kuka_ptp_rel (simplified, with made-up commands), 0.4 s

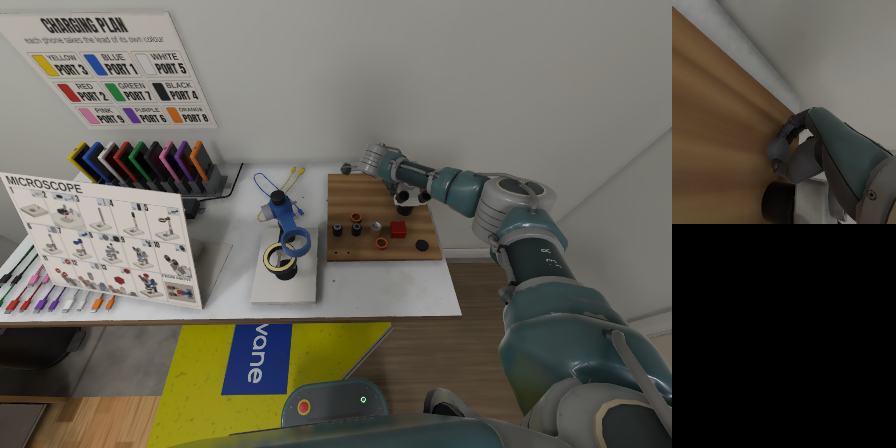R joints 68 29 -90 63 32 -77 64, 668 -267 31, -18 -38 -91, 91 -42 0, 29, tips 15 25 124, 24 69 125, 6 70 125, -9 40 62, -21 39 56. Torso joints 685. Base. Head -6 55. Camera 120 -15 639, 58 -6 -81, -10 -99 -1

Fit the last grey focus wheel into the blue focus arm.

PTP_REL {A1 3.63, A2 0.31, A3 1.64, A4 1.80, A5 3.20, A6 -3.07, A7 -2.65}
GRIP(13.9)
SET_thumb({thumb_x -1.7, thumb_y -7.8, thumb_z 4.3})
SET_index({index_x 0.2, index_y 4.8, index_z 1.3})
SET_middle({middle_x 0.1, middle_y 3.8, middle_z 1.0})
SET_ring({ring_x -0.9, ring_y 0.9, ring_z -3.1})
SET_little({little_x -0.5, little_y 0.6, little_z -2.9})
